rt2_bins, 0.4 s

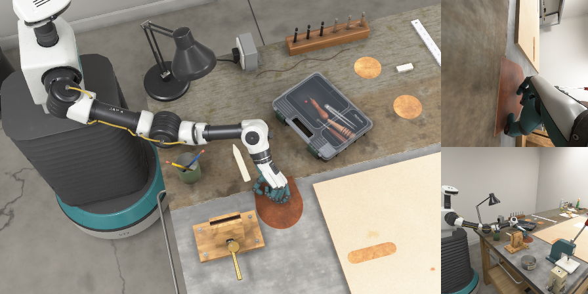R 601 -603 902, -43 -46 -78, 73 -68 0, 29, tips 16 17 107, 16 77 108, 6 44 74, -10 40 66, -22 39 59. Camera 411 -1227 2506, 5 47 -88, 97 -23 -7

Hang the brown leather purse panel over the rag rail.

0 128 129 125 128 128 128 179 128 128 128 128 128 128 128 128 128 128 128 128 128 128 128
